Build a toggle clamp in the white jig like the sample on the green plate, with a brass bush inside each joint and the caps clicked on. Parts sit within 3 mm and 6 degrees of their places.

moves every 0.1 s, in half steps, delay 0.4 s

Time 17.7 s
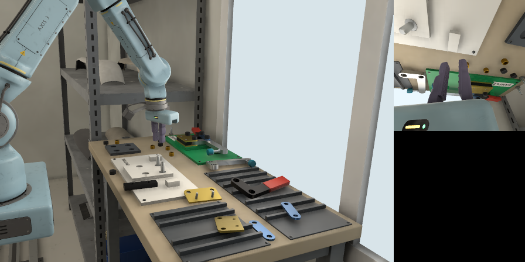C514 R470575527502600505414500551018e426464487

R483498633508432500500
R486504628508434500500
R486510619506438500500
R488522590506452500500
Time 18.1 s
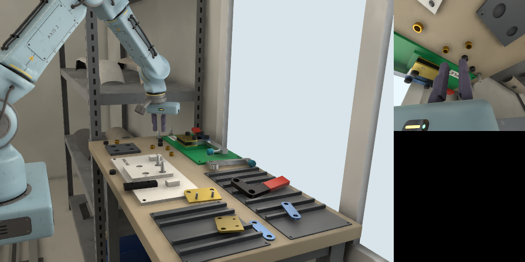C514 R466575555500599511400500502018e429471497

R493530553504468501500
R499520521502484501500
hold
hold
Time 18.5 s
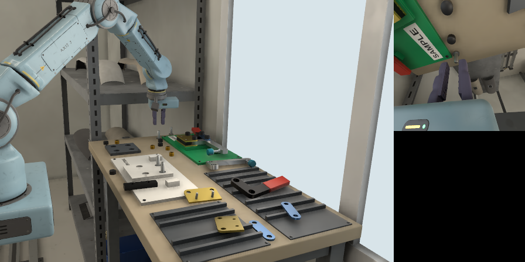C514 R463578578494599514408500461018e435484507

hold
R504516501
R506530500
R503538503
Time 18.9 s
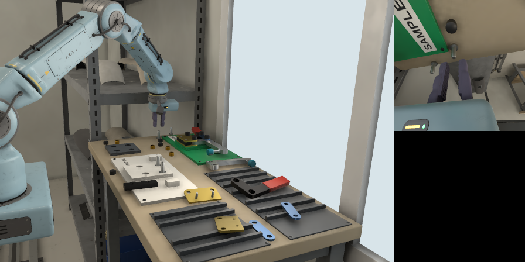C514 R463579579493599514410500457018e436487509

R499532504
R499522502
hold
R500500500
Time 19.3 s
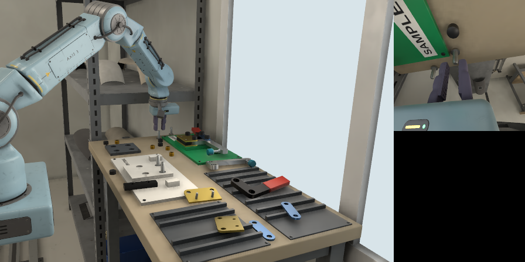C514 R464585580493599514410500457018e438490510

R500498500500500500482
hold
hold
hold
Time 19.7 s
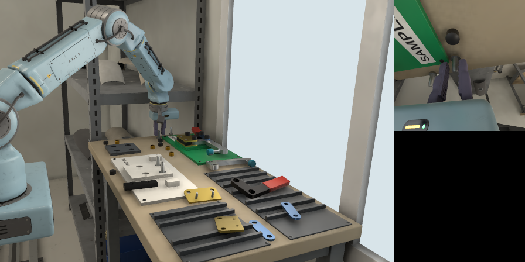C514 R464587580493599515410500457018e438492511

hold
hold
R499482498500502500500
R499466490500506500500
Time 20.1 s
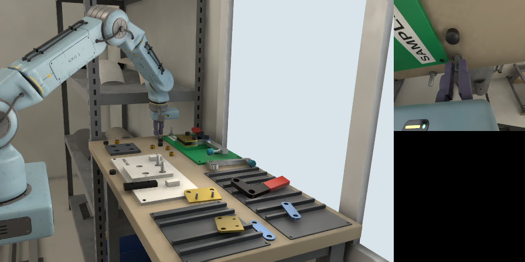C514 R464587580493599514410500457009e438492511

R502460460500518500500
R504470427500530500500
R503478400500536500500
R501488386498540501500
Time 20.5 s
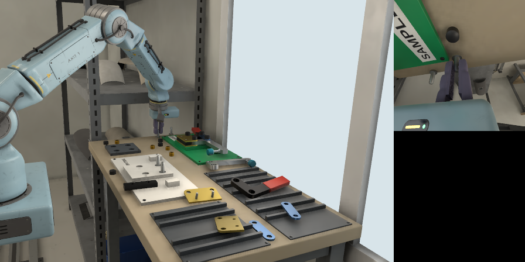C514 R464583578494599515408500461009e437489510

R504494381498542501500
R504496381500542500500
R504496379500542500500e478454448
R504496381498540501500
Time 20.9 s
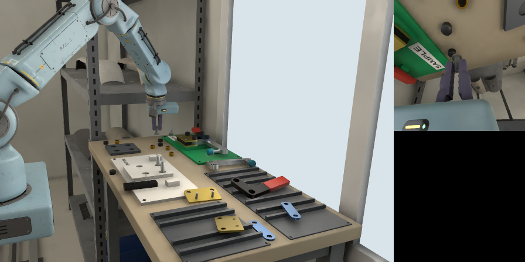C514 R464579556498599516401500488009e434475498

R504496381499542502500
R504496381499542502500
R504496381498542501500
R504496379500542500500
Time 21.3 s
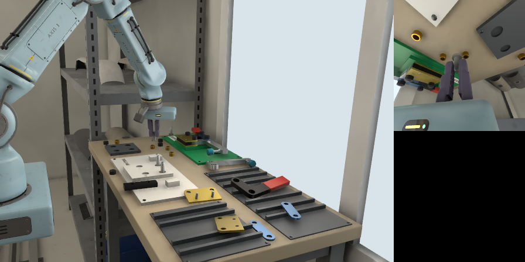C514 R465578530503599515402500520009e430465486

R506498379500542500500
R504500381498540501500
R503504385498540501500
R503510392500538500500
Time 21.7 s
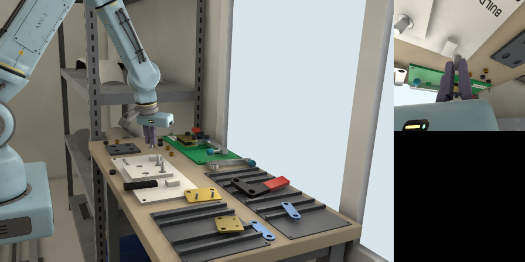C514 R466577507507599514411500546009e427458474

R503520423501528502500
R501528454498518501500
R502520483498510501500
R499508496500504500500
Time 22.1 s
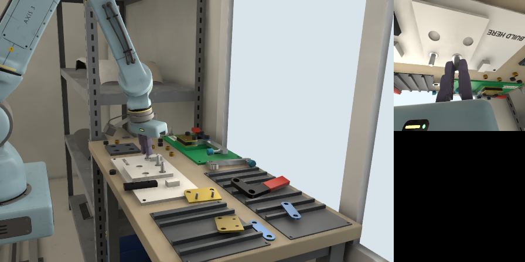C514 R467578483511599511429500570009e427455462

R500500500
hold
hold
hold
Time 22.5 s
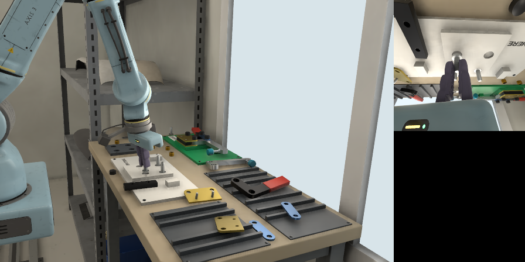C514 R467582477511599510436500577009e431457460

hold
R501500502
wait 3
R500504500
R500508500
R500510500
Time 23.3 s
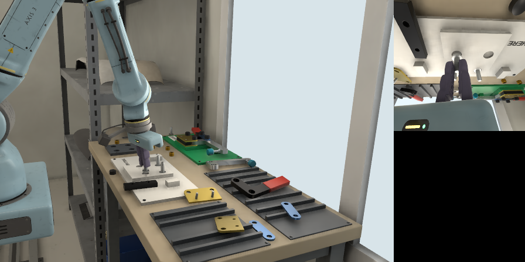C514 R467582477511599510436500577009e431457460

R498510501
R501508502
hold
hold
R500502500500500500510
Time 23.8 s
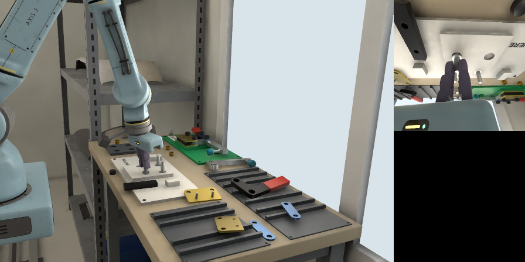C514 R467583477511599510436500577009e433458461

R500502500500500500509
hold
hold
hold
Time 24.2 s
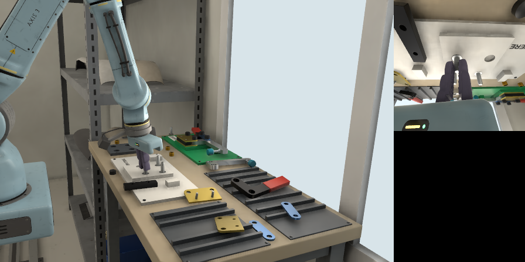C514 R467584477511599510436500577009e433458461

hold
R499484504500498500500
R499468513500494500500
R501464545501484498500
R507468581505472495500
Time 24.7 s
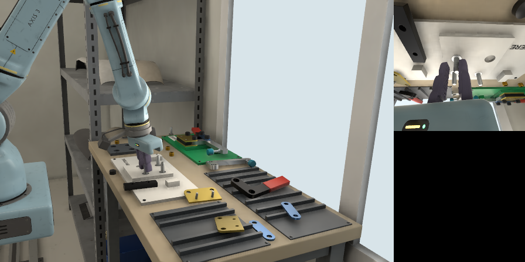C514 R467584477511599510436500577018e433458461

R509478613507464494500
R508490626507460494500
R510496634509458494500
R510498636509458496500
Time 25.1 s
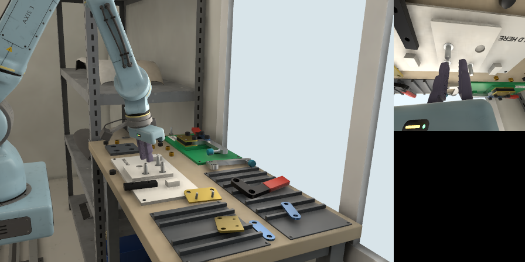C514 R467577487512599513427500568018e427455463

R510498634509458496500e525530547
R508498636511458495500e527534547
R508496634512458497500e532538545
R509498632512458499500
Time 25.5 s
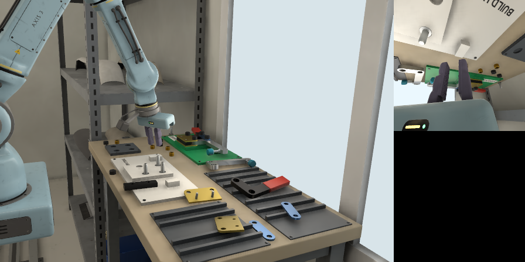C514 R470576518510597523408500539018e430459473

R510498634512458499500
R510498634510458499500
R507496632510458499500
R509500630511460501500
